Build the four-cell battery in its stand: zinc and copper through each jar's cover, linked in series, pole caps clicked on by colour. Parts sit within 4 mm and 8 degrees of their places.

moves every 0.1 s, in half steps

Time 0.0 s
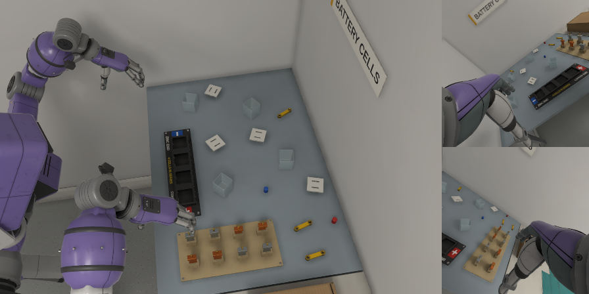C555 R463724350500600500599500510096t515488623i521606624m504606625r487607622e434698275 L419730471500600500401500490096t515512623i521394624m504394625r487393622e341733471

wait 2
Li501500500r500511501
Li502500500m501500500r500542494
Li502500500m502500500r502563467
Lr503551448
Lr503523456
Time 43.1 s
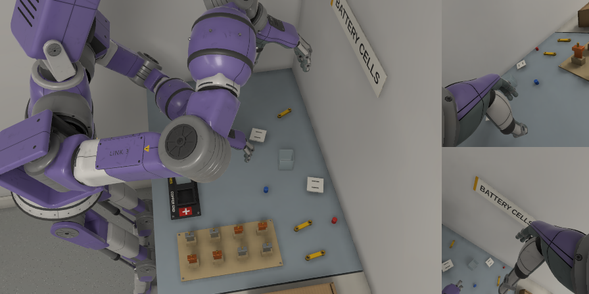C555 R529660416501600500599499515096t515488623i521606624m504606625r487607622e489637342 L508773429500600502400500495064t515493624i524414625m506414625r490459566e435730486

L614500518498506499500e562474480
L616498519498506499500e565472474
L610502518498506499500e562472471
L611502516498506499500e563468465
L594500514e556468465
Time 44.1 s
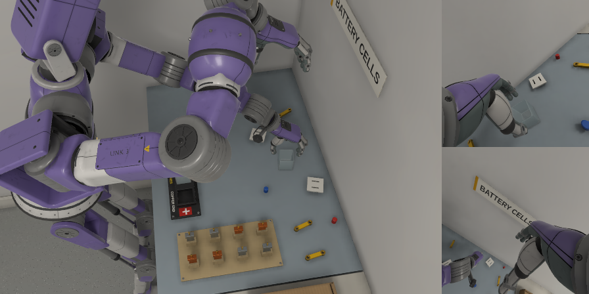C555 R529660416501600500599499515096t515488623i521606624m504606625r487607622e489637342 L548775436500600500400500502064t515493624i524414625m506414625r490459566e458719474

L500502500
hold
hold
hold
L502514501500504500500
L503526499500506500500
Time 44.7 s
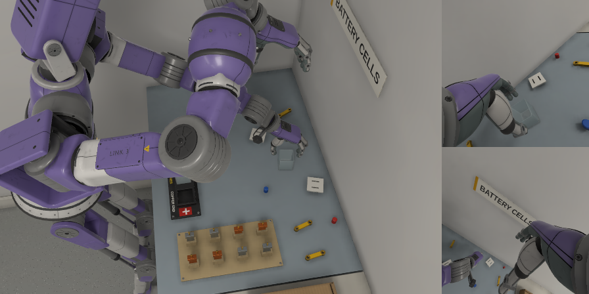C555 R529660416501600500599499515096t515488623i521606624m504606625r487607622e489637342 L548777436500600500400500503064t515493624i524414625m506414625r490459566e458719474

L501534498
L501530498
L499528502
L500522500
L500514500
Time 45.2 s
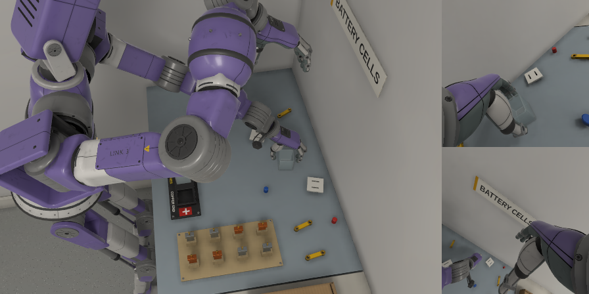C555 R529660416501600500599499515096t515488623i521606624m504606625r487607622e489637342 L548784436500600500400500504064t515493624i524414625m506414625r490459566e458720471

L500506500
hold
Lt500497500i500503500m500503500
Lt500494500i500505500m500505500
Li500505500m500505500
Lt500495500i500505500m500505500
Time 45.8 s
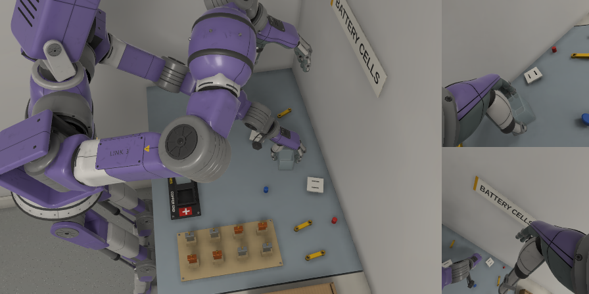C555 R529660416500600500599499515096t515488623i521606624m504606625r487607622e489637342 L548785436500600500400500504055t515488624i524418625m506418625r490459566e458720470

Lt500496500i500505500m500505500
Lt500496500i500505500m500505500
Lt500496500i500505500m500505500
Lt500501500i500505500m500505500
Lt500497500i500501500m500501500
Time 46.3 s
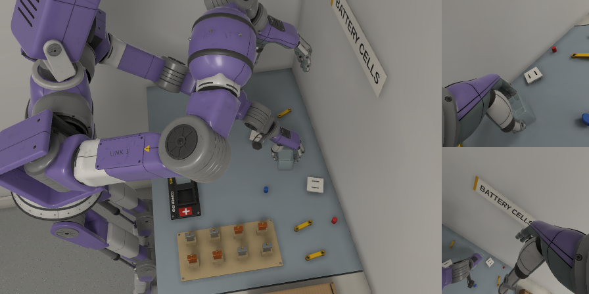C555 R529660416500600500599499515096t515488623i521606624m504606625r487607622e489637342 L548785436500600500400500504046t515485625i524425626m506424626r490459566e458720470

Lt501489499i499503500m500503499r500500498
Lt502480497i499506499m500505498r500500497
Lt501480496i499508498m500508497
L500498500t501480496i499512498m500511497r500500497
L496490498t501481496r500500497
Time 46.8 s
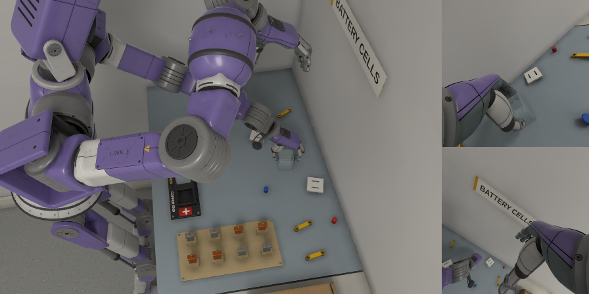C555 R529660416500600500599500515096t515488623i521606624m504606625r487607622e489637342 L548785436500600500400500504043t515482624i524424625m506424625r490459563e458720471

L488482496
L471482490i499511498r500500497
L453488483500498500500
L430492474500496500500
L412492466499494502500r500499498e451528527
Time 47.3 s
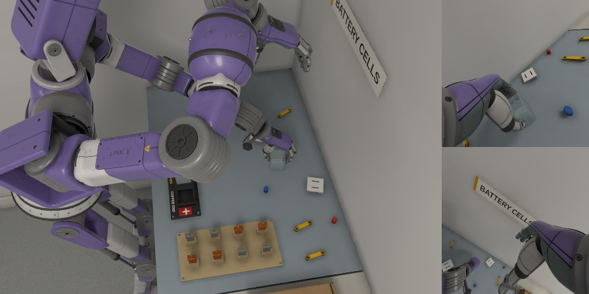C555 R529660416500600500599500515096t515488623i521606624m504606625r487607622e489637342 L539781432501600500400501503043t515483624i524425626m506425625r490459559e452724475

L400490463499492502500e447528525
L398490462500492500500
L396492461500494500500r500499499
L397490464499494502500
L398490462499494502500
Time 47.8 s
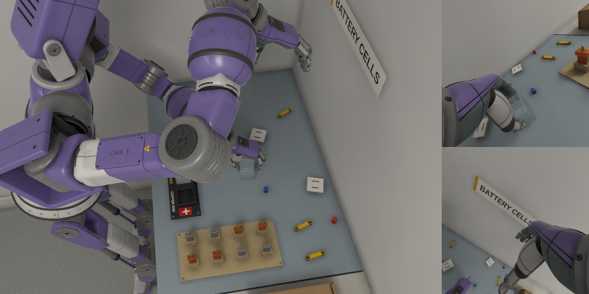C555 R529660416500600500599500515096t515488623i521606624m504606625r487607622e489637342 L513778423501600500400501497043t515483624i524425625m506425625r490457556e438732479

L396492461501494503500e454524497
L398492462502494501500e457522492
L398492462502494501500e454522488
L396490461499494502500e451522482
L396490461499492502500e451522477
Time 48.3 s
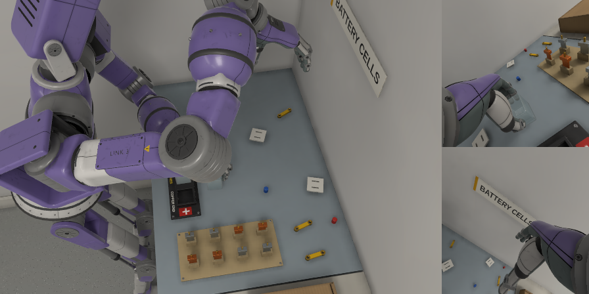C555 R529660416500600500599500515096t515488623i521606624m504606625r487607622e489637342 L486776413500600500400500491043t515483624i524425625m506425625r490457556e425738477

L405492465502492501500e454518476
L412492466502494501500e455516475
L430494474e463512479
L451502482500498500500e473510486
L475510492500498500500e485504495
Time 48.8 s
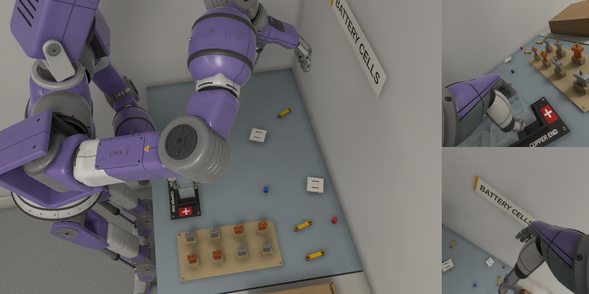C555 R529660416500600500599500515096t515488623i521606624m504606625r487607622e489637342 L467774406500600500401500486043t515483624i524425625m506425625r490457556e415741472

L488518496e492502498
L498514499
hold
hold
L500500500
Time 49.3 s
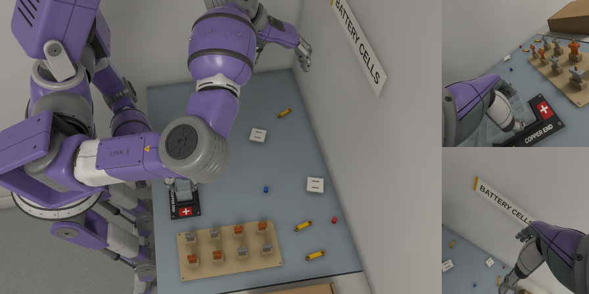C555 R529660416501600500599499515096t515488623i521606624m504606625r487607622e489637342 L465777405500600500401500486043t515483624i524425625m506425625r490457556e414742471

hold
L502504501498500499500
L502508501
L502510501498502499500
L502508501
L502506501
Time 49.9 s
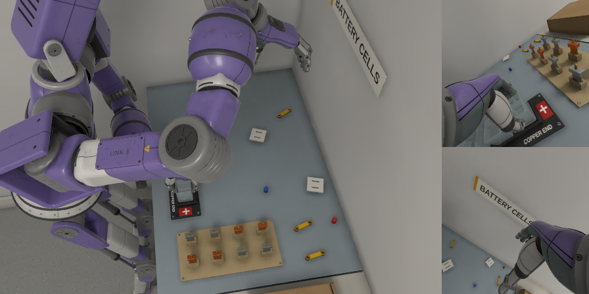C555 R529660416500600500599499515096t515488623i521606624m504606625r487607622e489637342 L465779405501600499401501486043t515483624i524425625m506425625r490457556e413742472

L500506500
L500508500
L500508500
L500508500
L500510500
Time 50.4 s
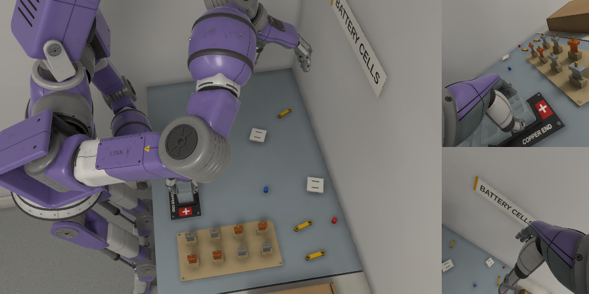C555 R529660416500600500599499515096t515488623i521606624m504606625r487607622e489637342 L466780405501600499401501487043t515483624i524425625m506425625r490457556e413742473

L500512500
L500512500
L500508500
hold
hold
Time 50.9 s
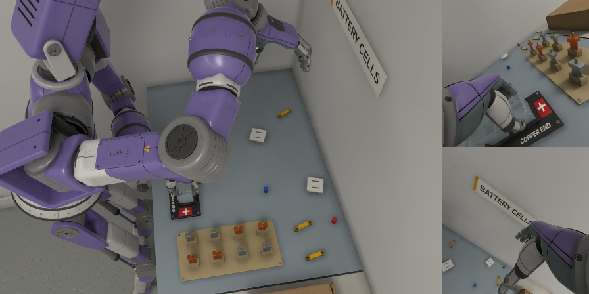C555 R529660416500600500599499515096t515488623i521606624m504606625r487607622e489637342 L466783405501600499401501487043t515483624i524425625m506425625r490457556e412742473

Lt501482496i499509498m500508498
Lt500492499i500504499m500504499
Lt500501500i500499500m500499500
hold
Lt500501500i500498500m500498500
Lt500502500i500498500m500498500
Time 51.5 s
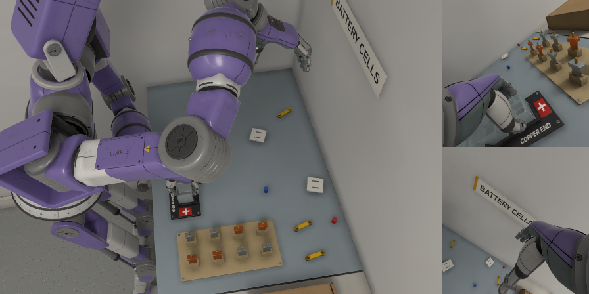C555 R529660416500600500599499515096t515488623i521606624m504606625r487607622e489637342 L466783405501600499401501487047t515485624i524423625m506423625r490457556e412742473

Lt500504500i500496500m500496500
Li500495500m500496500r500501504
Lt500502500r500502506
Li500498500r500502507
Lm500499500r500501505
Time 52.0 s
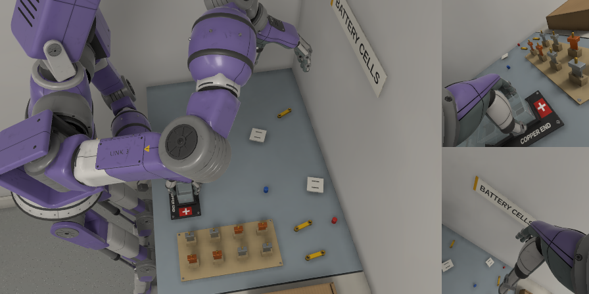C555 R529660416500600500599499515096t515488623i521606624m504606625r487607622e489637342 L466783405501600499401501487055t515489624i524418625m506419625r490460563e412742473

L500486500r500500504
L500464500i500499500m500499500r500500502
L504450502t500505500i500495500m500494500
L508450506500502500500e519496503
L518462518500504500500m500496500
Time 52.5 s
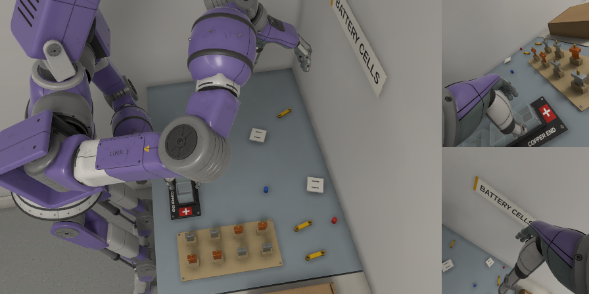C555 R529660416501600500599499515096t515488623i521606624m504606625r487607622e489637342 L466774405501600498401501487063t515492624i524414625m506414625r490460566e414741473

L531478531500506500500
L551496550500508500500
L568508566502512501500
L579516578502516501500e530460578
L582518582500516500500e530454578
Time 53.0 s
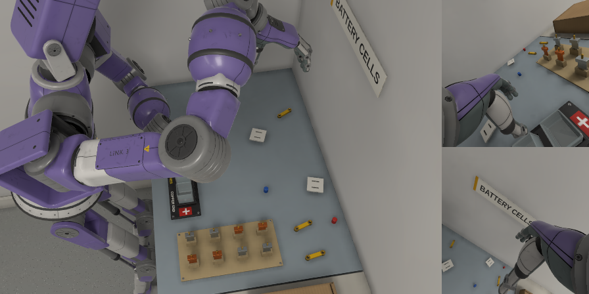C555 R529660416501600500599499515096t515488623i521606624m504606625r487607622e489637342 L482774421501600499400501498065t515493624i524413625m506413625r490460566e420735486

L584520585500516500500e526452572
L584520583500514500500e524454559
L584518583500514500500
L582520582500516500500
L584520585500516500500
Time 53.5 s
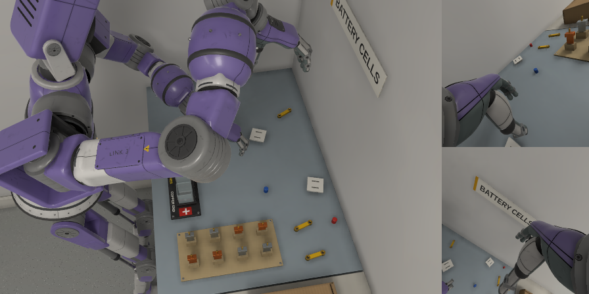C555 R529660416501600500599499515096t515488623i521606624m504606625r487607622e489637342 L503779443500600500401500512065t515493624i524413625m506413625r490460566e427724500

L584520583500516500500
L585520584501516498500
L582520582501516498500
L573516573501512498500
L558514558500510500500
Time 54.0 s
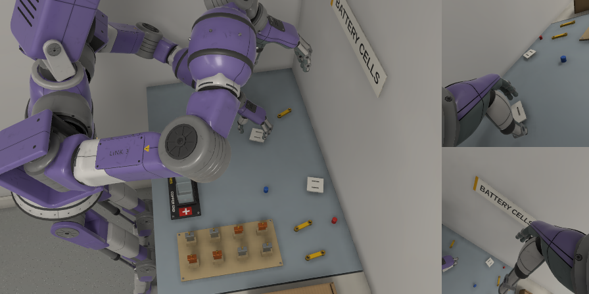C555 R529660416501600500599499515096t515488623i521606624m504606625r487607622e489637342 L523784463500600500403500524066t515493624i524413625m506413625r490460566e436715504

L534516535500506500500
L518518518
L505518507500502500500
hold
hold
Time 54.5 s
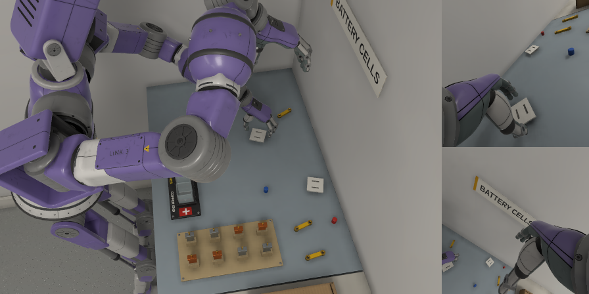C555 R529660416501600500599499515096t515488623i521606624m504606625r487607622e489637342 L527787467500600500404500527066t515493624i524413625m506413625r490460566e440714503

hold
L499510497
L499522497e503504495
L499528497e504506493
L500524500e502506492
L500514500e501504494
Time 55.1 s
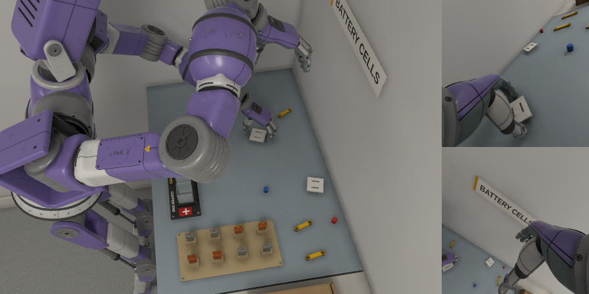C555 R529660416500600500599500515096t515488623i521606624m504606625r487607622e489637342 L527792466500600500404500527066t515493624i524413625m506413625r490460566e440716501

hold
hold
L500500500t500497500i500503500m500503500
Lt500494500i500505500m500505500
Lm500505500
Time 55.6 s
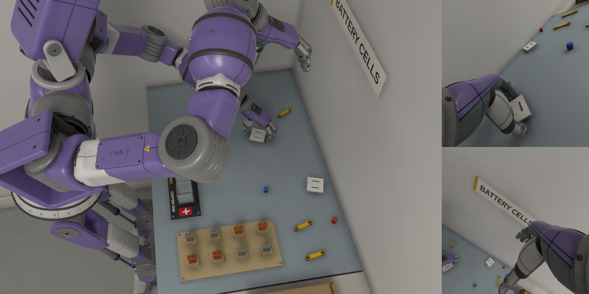C555 R529660416500600500599500515096t515488623i521606624m504606625r487607622e489637342 L527792466500600500404500527058t515490624i524417625m506416625r490460566e440716501

Lt500495500i500505500m500505500
Lt500496500i500505500m500505500
Lt500496500i500505500m500505500
Lt500496500i500505500m500505500
Lt500498500i500501500m500501500
Lt501492499i499503499m500503499r500500499
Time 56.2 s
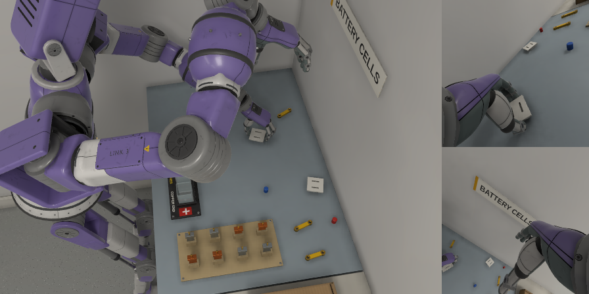C555 R529660416500600500599499515096t515488623i521606624m504606625r487607622e489637342 L527792466500600500404500527050t515487625i524422626m506422625r490460566e440716501

Lt501485498i499505499m500505498r500500497
L500496500t501484498i499507499m500507498
L498478499t501483497i499509499m500508498r500500497
L496458496498498499500t501484498r500500497
L488444487
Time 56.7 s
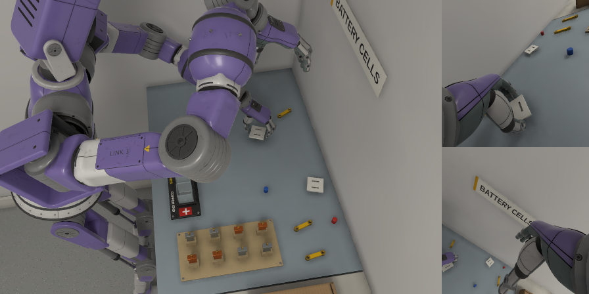C555 R529660416500600500599500515096t515488623i521606624m504606625r487607622e489637342 L526788466500600500404500526047t515484624i524422625m507422625r490460562e439715503

L478442478500496500500r500500497
L464448466500492500500
L450456452500490500500r500499497
L436466436500488500500
L424476424500486500500
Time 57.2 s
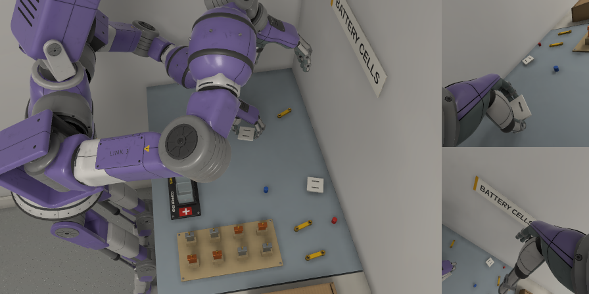C555 R529660416500600500599500515096t515488623i521606624m504606625r487607622e489637342 L514775454501600500402501518047t515485624i523423625m507422625r490459557e433715506

L421486422499484502500r500499499e477530484
L420490419499484502500
L418492418500486500500
L417494420502486501500r499499499
L419494421502484501500
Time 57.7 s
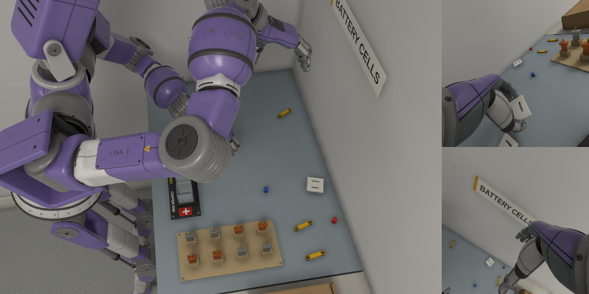C555 R529660416500600500599500515096t515488623i521606624m504606625r487607622e489637342 L495773435501600500400501506047t515485624i523423625m507422625r490458556e426725499

L420492419499484502500e485546441
L418492418499486502500e483546436
L420492419500486500500e481544427
L419494421502486501500e477544421
L425492426500486500500e477536421
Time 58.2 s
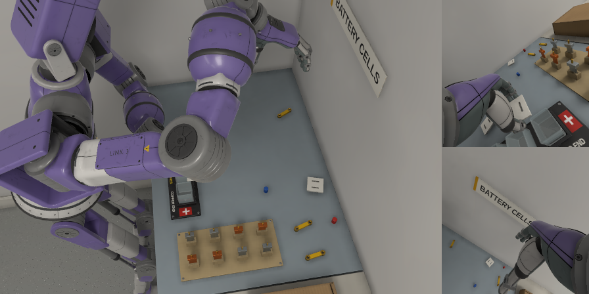C555 R529660416501600500599499515096t515488623i521606624m504606625r487607622e489637342 L473771413501600500400501491047t515485624i523423625m507422625r489457556e421737482

L442498442500488500500e480526438
L458500459500492500500
L477512479
L489518490
L497514496499500502500
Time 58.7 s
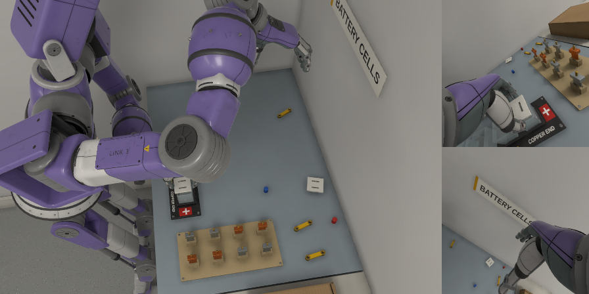C555 R529660416500600500599500515096t515488623i521606624m504606625r487607622e489637342 L465773405501600500401501486047t515485624i523423625m507422625r489457556e417741472

hold
L500502500
hold
hold
L503504499502500501500
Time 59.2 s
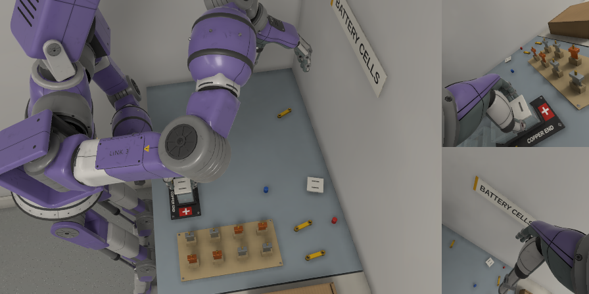C555 R529660416501600500599499515096t515488623i521606624m504606625r487607622e489637342 L465773405500600500401500486047t515485624i523423625m507422625r489457556e417741472

L505508498503500504500
L505510498503500504500
L503508499
L500508500t500484497i500508499m499508499
L499508502
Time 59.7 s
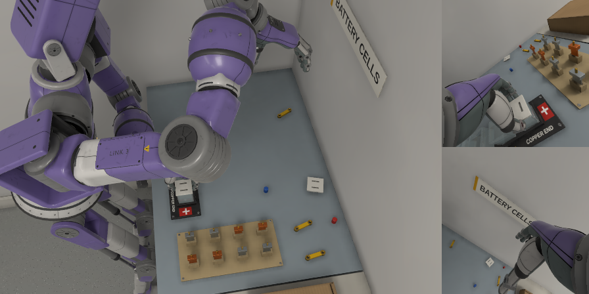C555 R529660416501600500599499515096t515488623i521606624m504606625r487607622e489637342 L466775404498600501401499486047t514485624i524423625m506422625r489457556e417741471

L499508502
L500506500
L500508500
L500508500
hold
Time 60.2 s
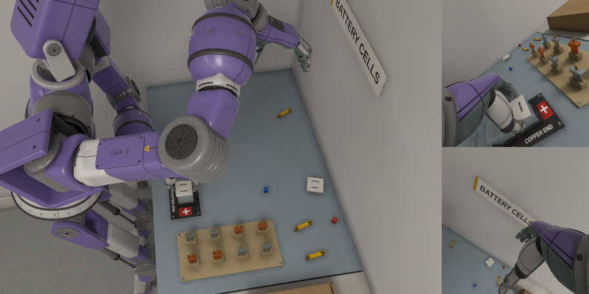C555 R529660416500600500599499515096t515488623i521606624m504606625r487607622e489637342 L466777405498600501401499486047t514485624i524423625m506422625r489457556e417741471

hold
Lt501486498i500507499m500507498
Lt500494500i500503500m500503500
Lt500501500i500499500m500499500
Lt500501500
Lt500501500i500498500m500498500
Lt500502500i500498500m500498500
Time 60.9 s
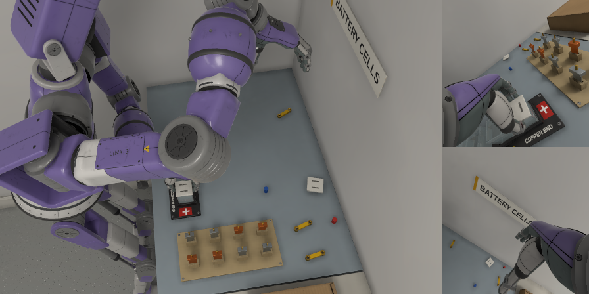C555 R529660416500600500599500515096t515488623i521606624m504606625r487607622e489637342 L465777405498600501401499486051t514487624i524421625m506421626r489457556e417741471

Lt500504500i500496500m500496500
hold
Lt501502500r500502505
Lt501500500r501503506
Lr501502508
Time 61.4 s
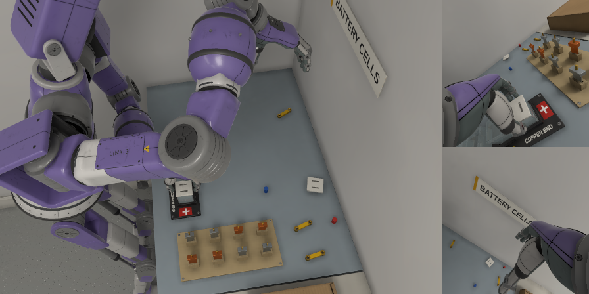C555 R529660416500600500599499515096t515488623i521606624m504606625r487607622e489637342 L465777405498600501401499486058t514490624i524417625m506417625r490459560e417741471

L500486500
L500468500r500500504
L501468498
hold
L500498500
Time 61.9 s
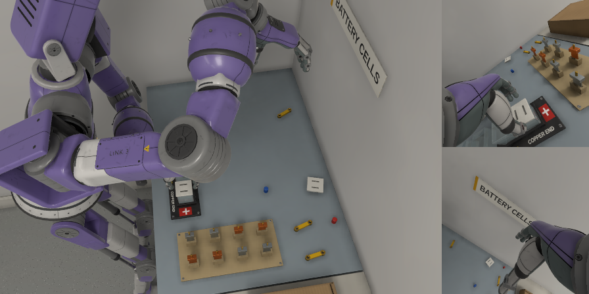C555 R529660416501600500599499515096t515488623i521606624m504606625r487607622e489637342 L466772404499600501401499486058t515490624i524417625m506417625r490460566e418741470

hold
Li499499500
Lt501501501i499497501m500503499
Lt500507501i497490501m499517492
Lt500515500i494484500m499533475
Lt500519498i494482498m500533459
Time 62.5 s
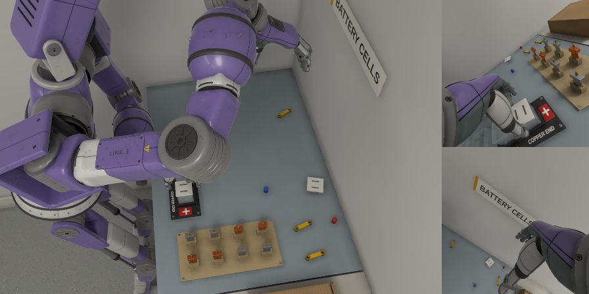C555 R529660416500600500599499515096t515488623i521606624m504606625r487607622e489637342 L466772405498600501401499486062t515500625i520403626m506443608r490460566e418741471

Lt501515498i498488498m499521462
Li498494498m500507479
Lt500503499i497499499m501501491
Lm501500495
hold
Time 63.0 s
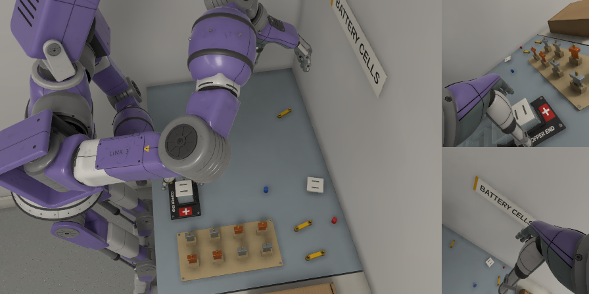C555 R529660416500600500599499515096t515488623i521606624m504606625r487607622e489637342 L466772405498600501401499486069t515512623i516399625m506456576r490460566e418741471

hold
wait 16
R500498496 L506492501t500490501i500503500
R501498489500502500500 L517482502t500484501i500509500e521496497
R502508479500506500500 L541480503503504499500t500484501i500509500
R502526470500508500500 L565484504505506498500t500493501i500506499
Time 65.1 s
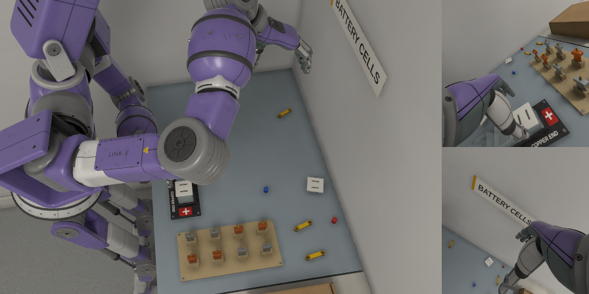C555 R529660413501600500599499513096t515488623i521606624m504606625r487607622e489637340 L469770405499600502401499487050t515498624i515408626m506456575r490460566e421740470

R501550453500512500500 L589484505507508499500t500496500i500497499
R500566437500516500500 L604482508507510499500t500491500i500504500m500500498r500500499e571478493
R500576428500518500500 L614480511507510499500t500498500i500504500m500500499r500500501
R500578426499518502500 L614480509507510499500t500496500i500507500r500500499
R500580424499520502500 L616478510507510499500t500503500i500501500m500500501r500500501
